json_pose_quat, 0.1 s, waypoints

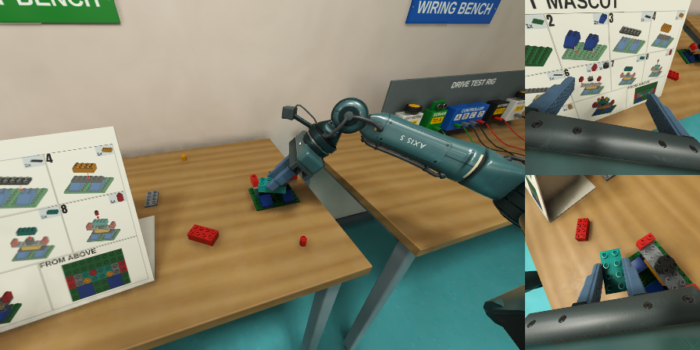R 493 -172 120, 25 62 -75, 92 -38 -1, 30. L 373 355 208, 74 -34 -57, -42 -91 -1, 110. Base. Camera 114 -27 414, 79 -25 -57, -30 -95 0
{"right": {"position": [0.493, -0.172, 0.120], "rotation": [0.202, -0.779, -0.517, -0.292], "gripper": 0.030}, "left": {"position": [0.373, 0.355, 0.208], "rotation": [0.097, 0.866, -0.193, 0.451], "gripper": 0.110}, "base": [0.000, 0.000, 0.000]}

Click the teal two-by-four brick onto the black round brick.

{"right": {"position": [0.499, -0.202, 0.124], "rotation": [0.235, -0.716, -0.599, -0.270], "gripper": 0.000}}
